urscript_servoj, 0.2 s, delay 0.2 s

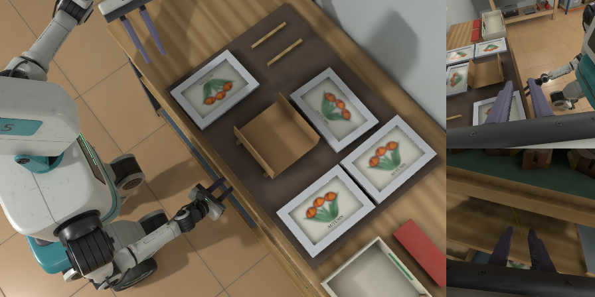R joints -16 1 -7 87 -139 14 -46, 470 -142 505, 83 27 -50, 30 -95 0, 32. L joints 77 37 -24 98 -66 102 -20, 415 108 1112, 0 -79 -61, -100 0 0, 32. Torso joints 233. Base. Camera 326 -510 2160, 10 28 -95, 87 -50 -5
servoj([-0.2817, 0.0167, -0.1161, 1.5113, -2.4333, 0.2482, -0.8025]) # right
rq_move(191) # right
servoj([1.3381, 0.6528, -0.4163, 1.7180, -1.1519, 1.7732, -0.3433]) # left
rq_move(190) # left
set_torso([0.233])
set_base([0.000, 0.000, 0.0000])

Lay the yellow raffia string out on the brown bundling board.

servoj([-0.1642, 0.0330, -0.1685, 1.3438, -2.3825, 0.1790, -0.8146]) # right
